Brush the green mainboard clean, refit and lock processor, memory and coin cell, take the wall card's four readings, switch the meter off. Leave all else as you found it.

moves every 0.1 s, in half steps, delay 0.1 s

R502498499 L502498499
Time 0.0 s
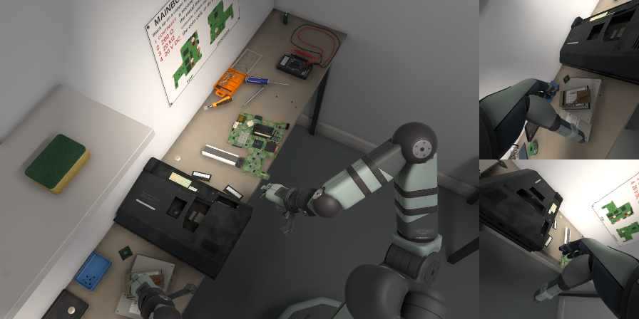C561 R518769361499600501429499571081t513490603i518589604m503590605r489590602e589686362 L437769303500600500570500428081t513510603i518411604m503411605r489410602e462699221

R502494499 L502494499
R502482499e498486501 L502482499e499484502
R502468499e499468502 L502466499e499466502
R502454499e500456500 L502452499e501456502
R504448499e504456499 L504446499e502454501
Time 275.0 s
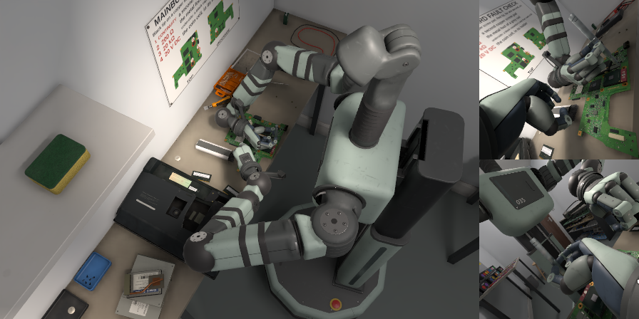C561 R524782428600500502502500400001t515529590i516547591m505537555r491535549e523733472 L497786413486591540531542415006t515474590i515447591m505464563r492466556e474726316

hold
hold
Rt500503499
hold
Rm500500501
Rt500502500
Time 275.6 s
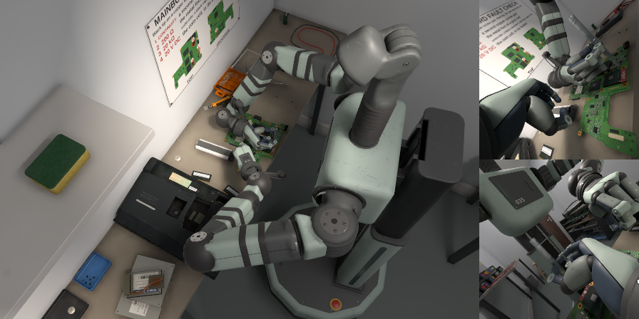C561 R524782428600500502502500400001t514529590i516547591m505537555r491535549e523733472 L497786413486591540531542415006t515474590i515447591m505464563r492466556e474726316

Rr500500501
Rm500500501
hold
Rt501503499
R502500501
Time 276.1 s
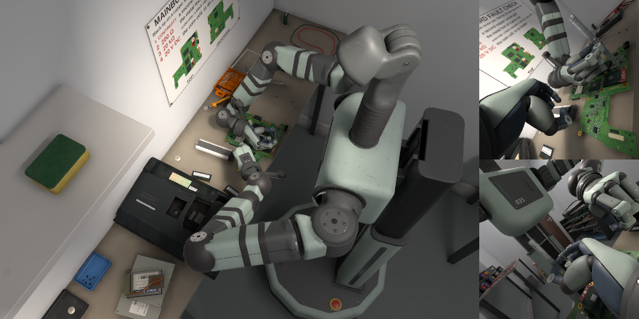C561 R524782428600500502502500400001t514528591i516546591m505537556r491535550e523733472 L497786413486591540531542415006t515474590i515447591m505464563r492466556e474726316

Ri500498499
hold
hold
L504522499
L506544498
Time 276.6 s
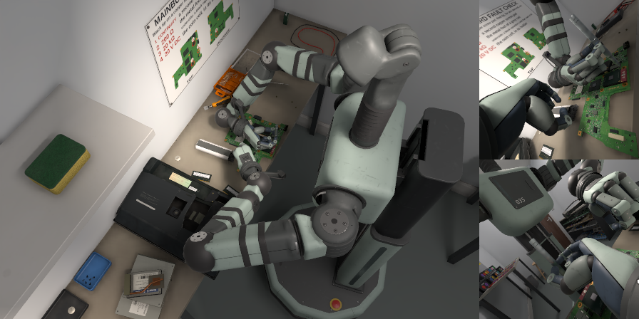C561 R524783428600500502502500400001t514528591i516546591m505537557r491535550e523734472 L497787413486591540531542415006t515474590i515447591m505464563r492466556e474726316

L506556498
R502498499 L506552498
L506546498
L503536497
L501520498
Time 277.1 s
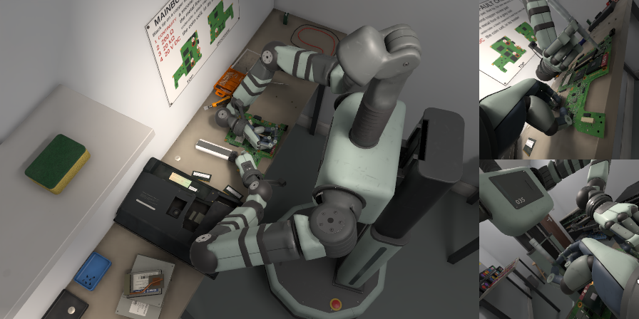C561 R524783428600500502502500400001t514528591i516546591m505537557r491535550e523734472 L497800413486591540531542415006t515474590i515447591m505464563r492466556e477736318

hold
hold
L500504500
hold
Lt500502501
L500506500
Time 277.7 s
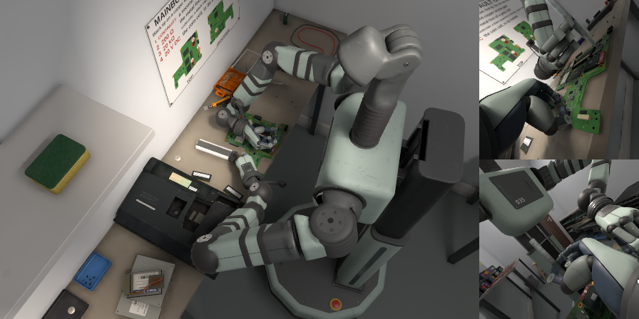C561 R524783428600500502502500400001t514528591i516546591m505537557r491535550e523734472 L498801413486591540532542415005t514472590i515447591m505464563r492466556e477738318

hold
hold
hold
R499504496502500499500 Lt501502501
R497510495506500498500 L500506500501500502500t501503501
R494512493508500498500
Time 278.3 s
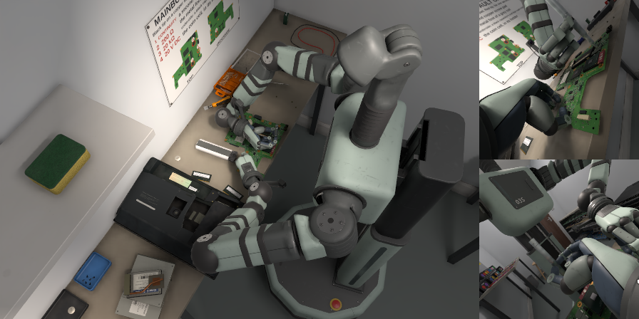C561 R524783428600500502502501400001t514528591i516546591m505537557r491535550e523734471 L498801413486591540532542415005t514473590i515447591m505464563r492466556e477738318

R494510493506500498500
R497506495
hold
Lt500503502
hold
hold
